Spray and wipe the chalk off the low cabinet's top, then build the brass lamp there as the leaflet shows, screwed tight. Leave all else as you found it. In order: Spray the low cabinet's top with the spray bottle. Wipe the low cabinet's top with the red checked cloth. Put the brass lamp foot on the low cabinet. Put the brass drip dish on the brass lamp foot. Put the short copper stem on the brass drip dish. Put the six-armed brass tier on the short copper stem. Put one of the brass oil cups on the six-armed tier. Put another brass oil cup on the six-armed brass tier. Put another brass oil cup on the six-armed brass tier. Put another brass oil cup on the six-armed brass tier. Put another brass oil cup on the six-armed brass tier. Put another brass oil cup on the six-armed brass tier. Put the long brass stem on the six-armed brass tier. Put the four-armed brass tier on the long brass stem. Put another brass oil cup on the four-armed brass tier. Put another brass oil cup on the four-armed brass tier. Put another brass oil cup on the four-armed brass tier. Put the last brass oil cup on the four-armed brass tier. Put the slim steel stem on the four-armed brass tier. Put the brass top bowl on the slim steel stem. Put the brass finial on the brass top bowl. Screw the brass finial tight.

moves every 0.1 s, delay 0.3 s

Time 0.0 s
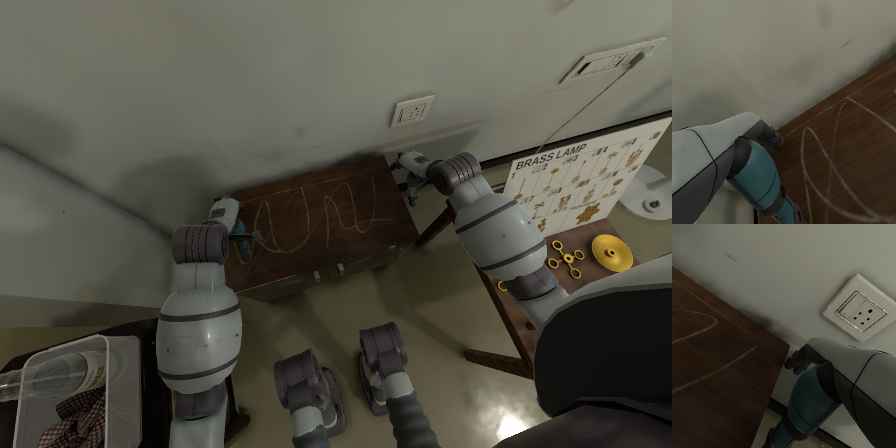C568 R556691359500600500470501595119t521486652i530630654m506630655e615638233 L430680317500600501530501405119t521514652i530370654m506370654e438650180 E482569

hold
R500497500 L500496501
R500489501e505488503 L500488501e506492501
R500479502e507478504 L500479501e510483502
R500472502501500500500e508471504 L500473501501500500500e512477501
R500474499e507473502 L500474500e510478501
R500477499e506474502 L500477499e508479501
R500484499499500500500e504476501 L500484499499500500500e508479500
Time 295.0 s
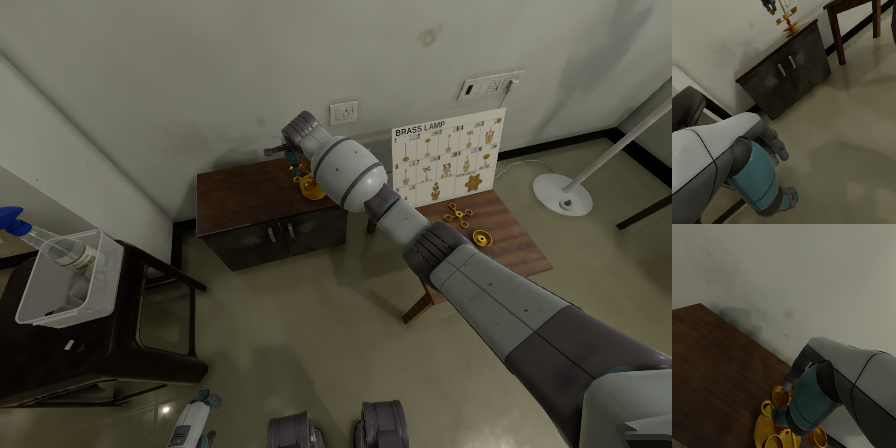C558 R464669415500600500468500595015t522533653i523580655m509556578e552623307 L413724233500600500512500401046t521475653i530409654m506409654e428605114 E493558

R501520501
R500515500
R500507500
hold
hold
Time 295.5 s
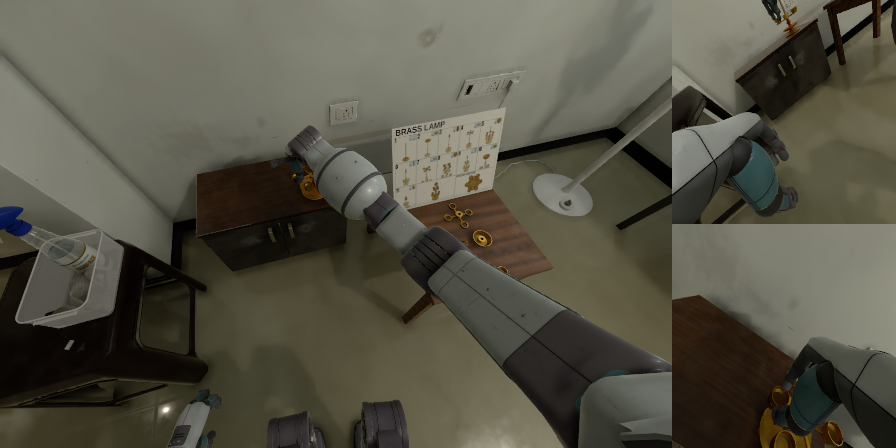C558 R466681416498600501468499595015t522533653i523580655m509556578e551625304 L414724233500600500512500401046t521475653i530409654m506409654e428605114 E493558

R500496500
R500493500
R500495499
R500500498
R500505498
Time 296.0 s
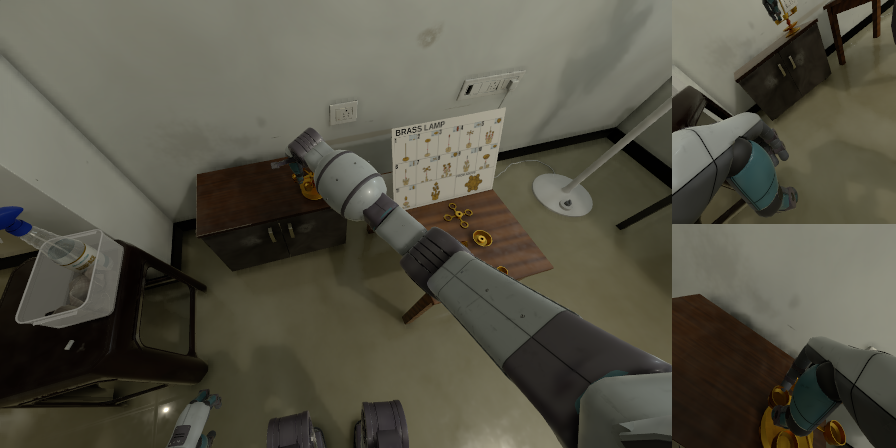C558 R465681416498600501468499595015t522533653i523580655m509556578e551625304 L413724233500600500512500401046t521475653i530409654m506409654e428605114 E493558

R500505499
R500504500
R500502500
hold
hold
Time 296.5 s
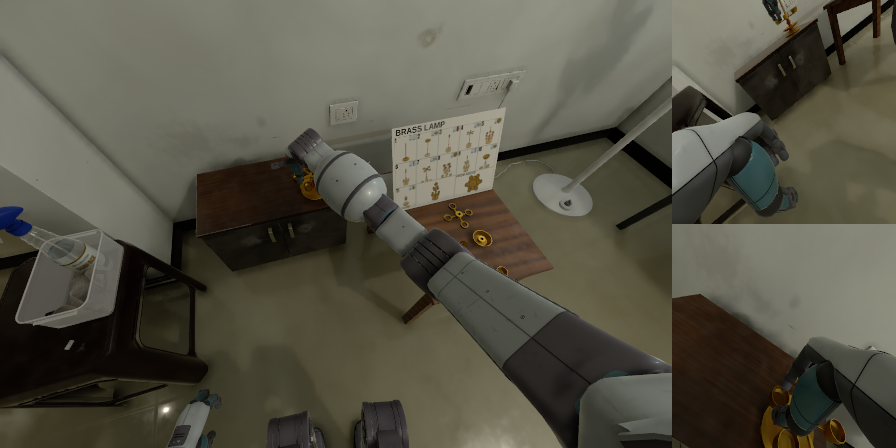C558 R465682415498600501468499595015t522533653i523580655m509556578e551625304 L413724233500600500512500401046t521475653i530409654m506409654e428605114 E493558

hold
Rt500508498i501492498
Rt500503500i500497500
Rt500499500i500501500
hold
Rt500499500i500501500
Ri500501500
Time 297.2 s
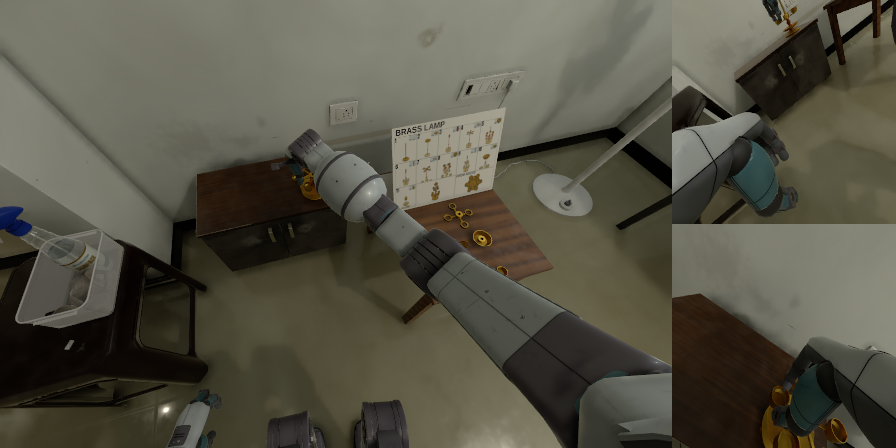C558 R465682415498600501468499595016t522532653i523580655m509556578e551626304 L413724233500600500512500401046t521475653i530409654m506409654e428605114 E493558

Rt500497500i499503500
Rt500493500i499508500m500499504
Ri499508500m500499507
Rt500496500m500501509
Rt500499500m500500508
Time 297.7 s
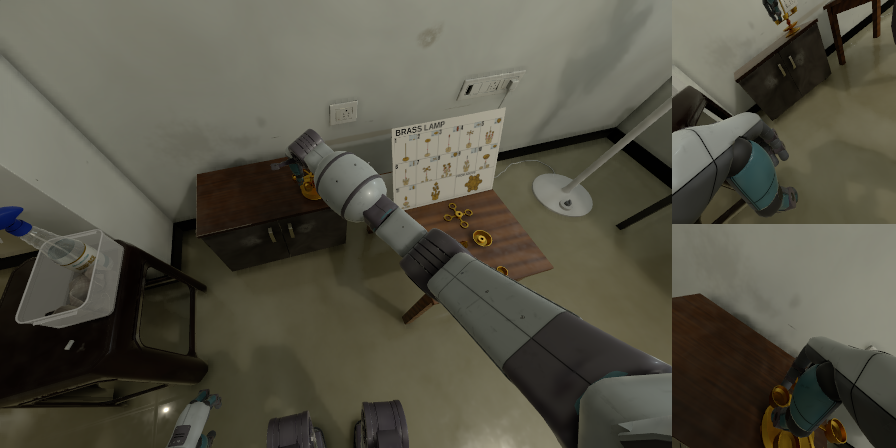C558 R465682415498600501468499595020t522530653i523583655m509556578e551626304 L413724233500600500512500401046t521475653i530409654m506409654e428605114 E493558

Rm500500507
R500498500t500501500m500499505
R500489500
R501478497m500500502e508497503
R505473483e518503496
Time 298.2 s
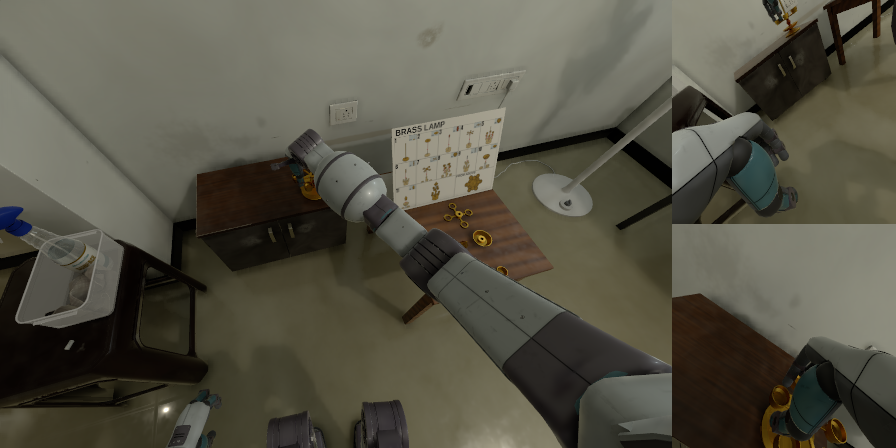C558 R465682415498600501468499595028t521525653i522591655m509554590e551626304 L413724233500600500512500401046t521475653i530409654m506409654e428605114 E493558

R510476467
R516483453
R522486448500500501500t500499500i500501499
R531490449500501502500
R540492455500502503500e548516466
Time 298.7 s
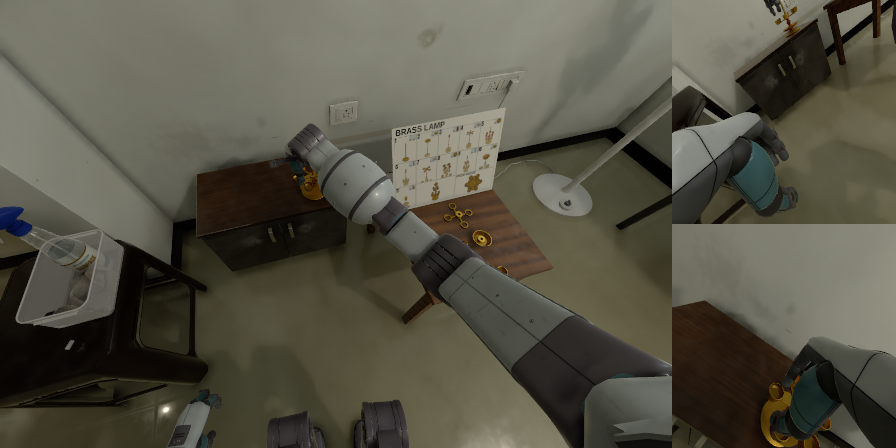C558 R468672407498600501468498595027t521525653i522591655m509554593e557627301 L413724233500600500512500401046t521475653i530409654m506409654e428605114 E493558

R548495462500504503500e552511466
R553496467500504504500
R555497469500504505500
R555497470501504505500
R554499469501505504500
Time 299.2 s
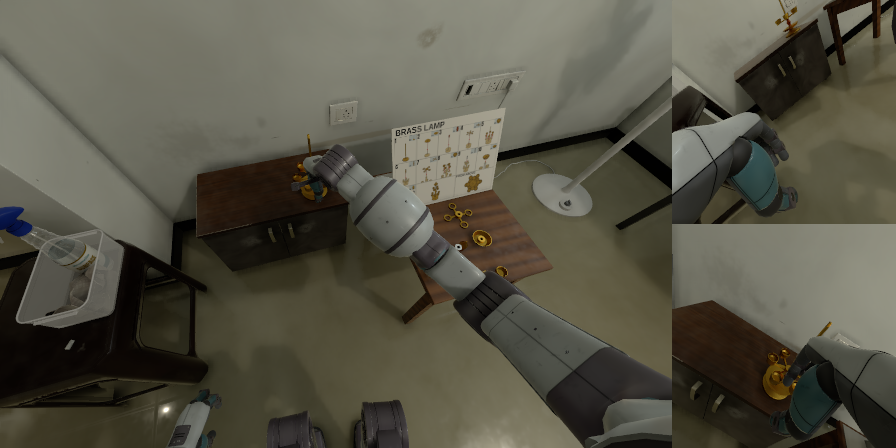C558 R486667385494600504472495596028t521525653i522592654m509554593e579637285 L413724233500600500512500401046t521475653i530409654m506409654e428605114 E493558

R554499469500505504500e550496458
R554500469500507504500e549493457
R555500470500508504500
R554502469499509504500
R553503469499510504500
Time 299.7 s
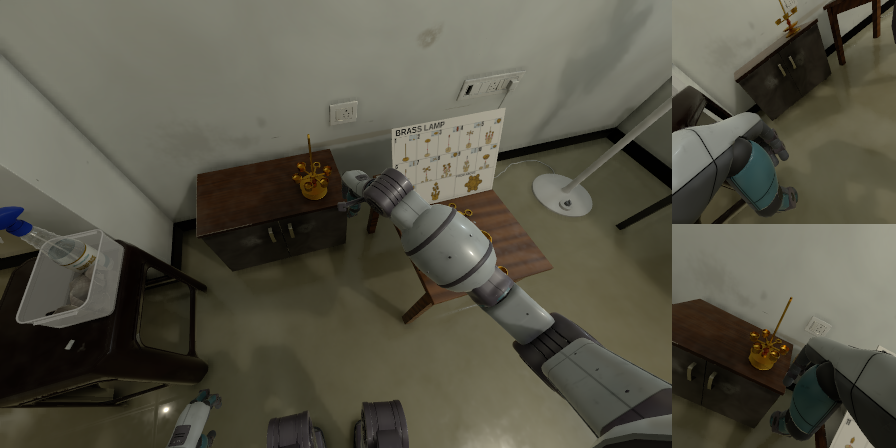C558 R512666370486599507480491598028t521525653i522592654m509554593e604638264 L413724233500600500512500401046t521475653i530409654m506409654e428605114 E493558

R552505468499511504500
R552506467498513504500
R552507467497514504500e529483449
R551508467497515504500
R551508467497516503500
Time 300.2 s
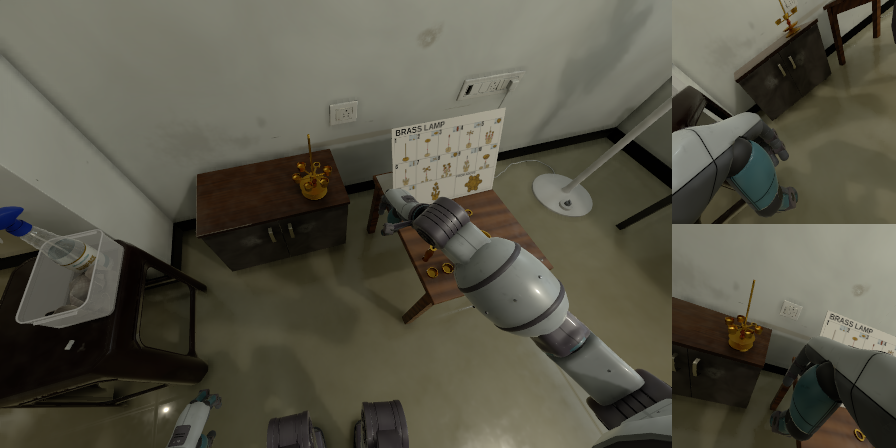C558 R538667354480598509498490600028t521525653i522592654m509554593e624633239 L413724233500600500512500401046t521475653i530409654m506409654e428605114 E493558

R551509467496516503500
R551511467496516503500
R549515468497515503500e508483450
R545525471498512502500e504485454
R539534476498508501500e500489462
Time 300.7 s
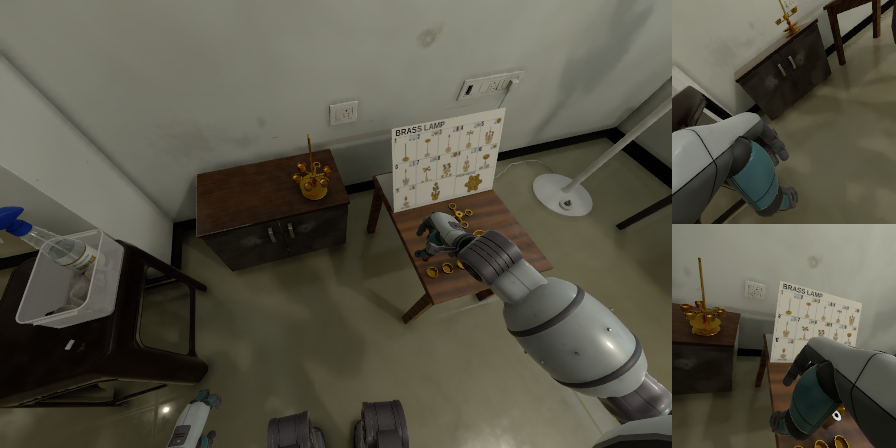C558 R564670337476596510524496597028t521525653i522592654m509554593e636624213 L413724233500600500512500401046t521475653i530409654m506409654e428605114 E493558

R528535483498505500500e497494474
R517527490
R507515495
hold
hold
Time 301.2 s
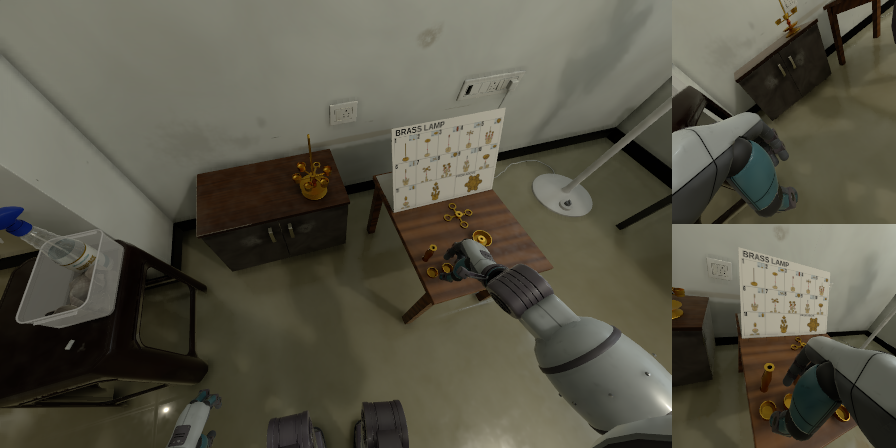C558 R582683325474596511539500592028t521525653i522592654m509554593e638617192 L413724233500600500512500401046t521475653i530409654m506409654e428605114 E493558

hold
R495508502
R491517504
R488524505
R489526505
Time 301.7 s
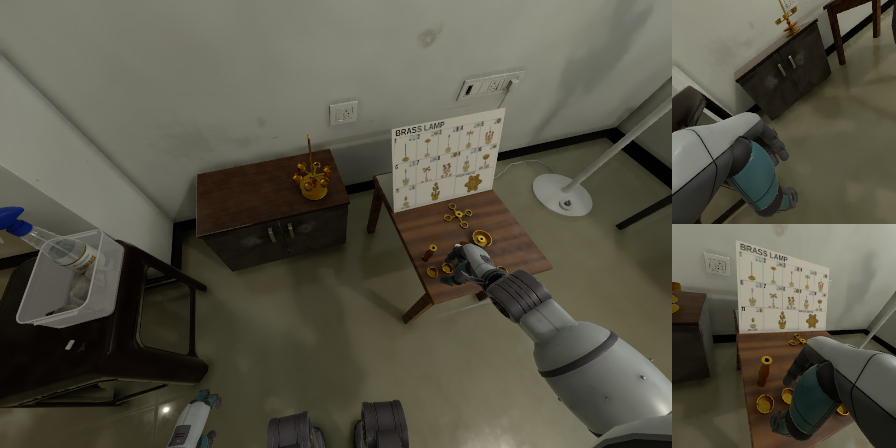C558 R584686324474596511540501592028t521525653i522592654m509554593e637617191 L413724233500600500512500401046t521475653i530409654m506409654e428605114 E493558

R492523503
R497518501
R500509500
hold
R500500500
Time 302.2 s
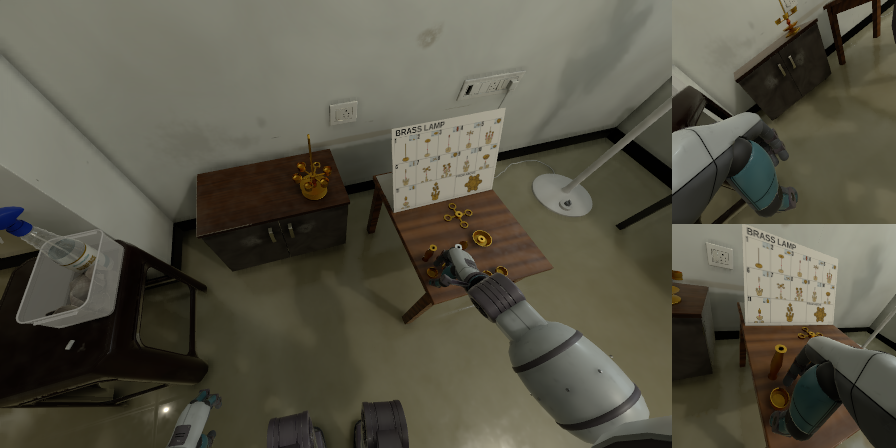C558 R579697326474596510539501592028t521525653i522592654m509554593e630625192 L413724233500600500512500401046t521475653i530409654m506409654e428606114 E493558

Rt500501500
Rt500505500i500497500
Rt500508500i501493500
Rt500511500i501490501
Rt500509500i501490501
Rt500501500i500499500
Rt500504499i500497499m500500498
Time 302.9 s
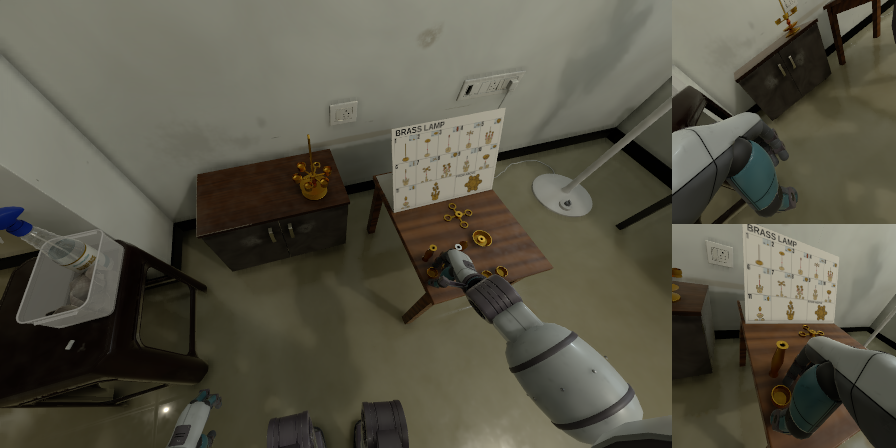C558 R579699326474596510540501592023t522529653i522589654m509554593e629625192 L413724233500600500512500401046t521475653i530409654m506409654e428605114 E493558

Rt501508497i501493497m500499496
Rt501509498i501491498
Rt501510498i502490498m500500496
Rm500500496
Ri501490498m500500496
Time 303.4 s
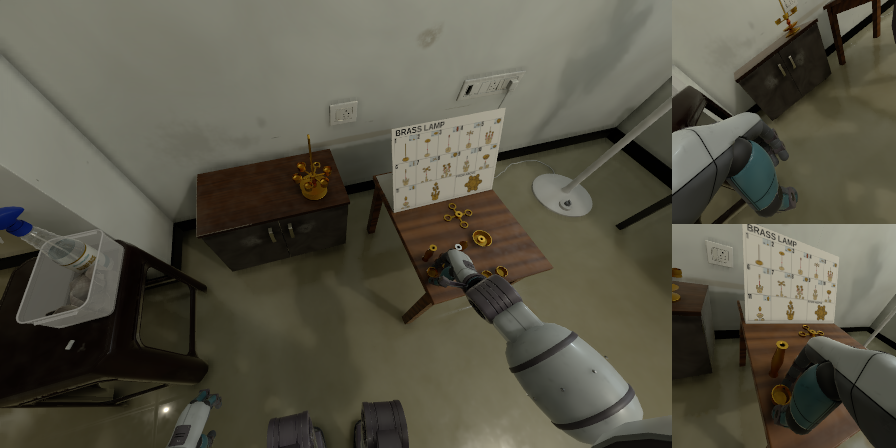C558 R579699326474596510540501592014t522535653i523584655m509554591e629625192 L413724233500600500512500401046t521475653i530409654m506409654e428605114 E493558

Rm500500496
hold
R500495500m500500496
R500485500e508494501
R500471500m500500496e513490502
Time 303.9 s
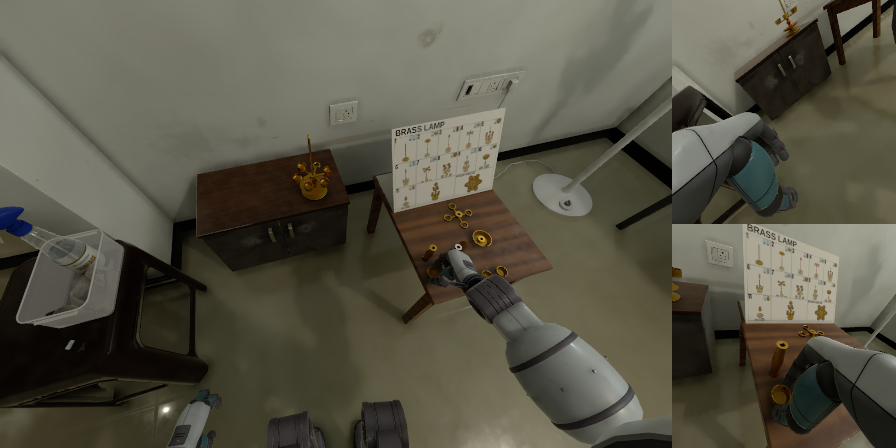C558 R579699326474596510540501592013t522535653i523583655m509554585e629625192 L413724233500600500512500401046t521475653i530409654m506409654e428605114 E493558

R500458500e517486503
R496452505e515489509
R489451514500501500500m500502499e508498520
R479460525e497513533
R470471535500502500500e485525544
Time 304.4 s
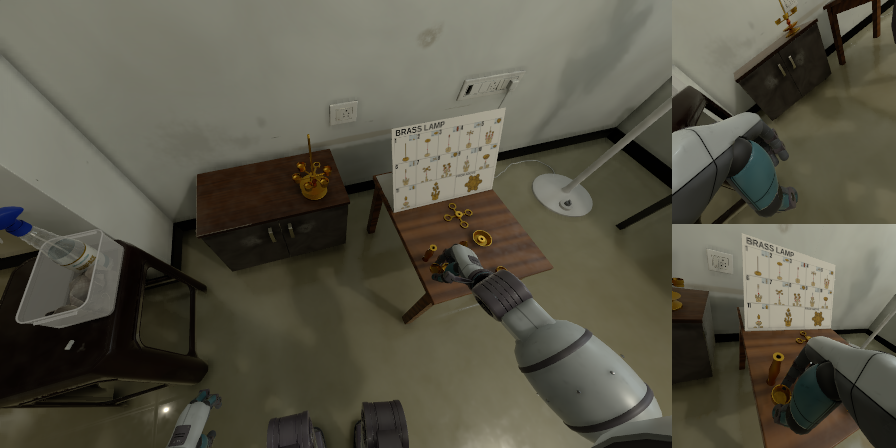C558 R579689326474596511540500592013t522535653i523583655m509554580e633622193 L413724233500600500512500401046t521475653i530409654m506409654e428605114 E493558

R465481540500503500500e475531551
R464484543500503500500
R464485543500502500500
R464485543500502500500
R464487543
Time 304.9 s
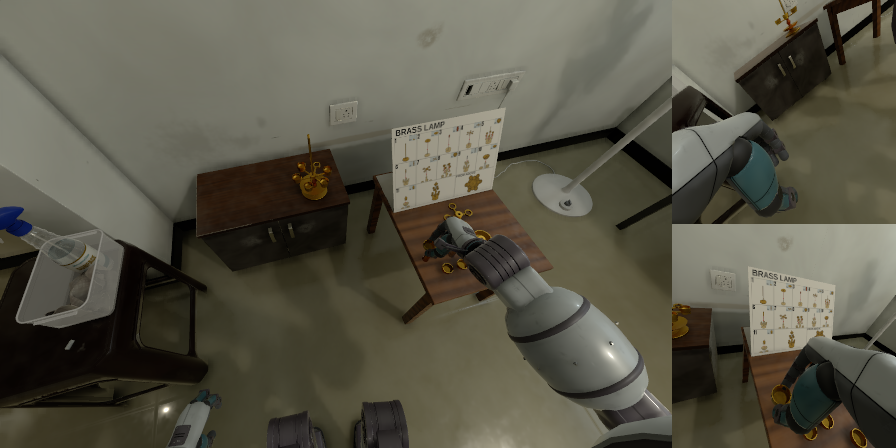C558 R568671339475596512542500591014t522535653i523583655m509556579e630629209 L413724233500600500512500401046t521475653i530409654m506409654e428605114 E493558

R465489544500500500500e468515553
R466490545500497500500e472509552
R466491546501495500500e474505551
R466494546501494500500e474502548
R467496546501492500500e476498547
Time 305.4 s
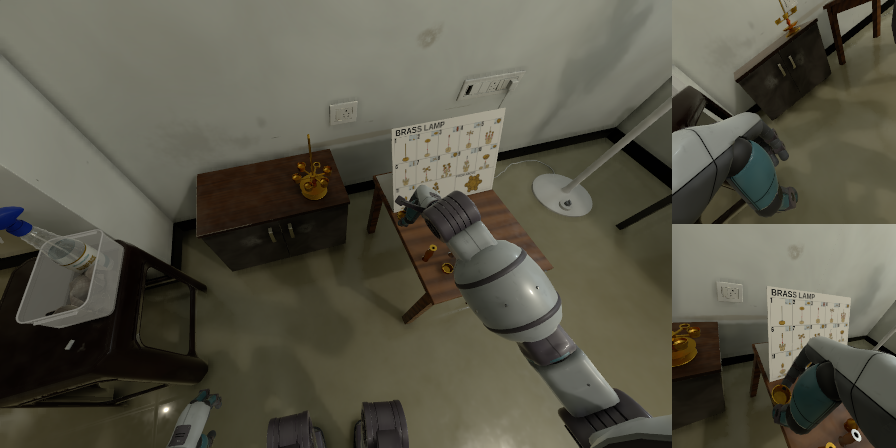C558 R550665361475596512545501589014t522535653i523583655m509556579e613641236 L414724233500600500512500401046t521475653i530409654m506409654e428606114 E493558

R468497547500490501500e478494546
R469499548500488501500e480491546
R468501549501486501500e481489545
R469503549501484500500e482486544
R470504549501483501500e482483544
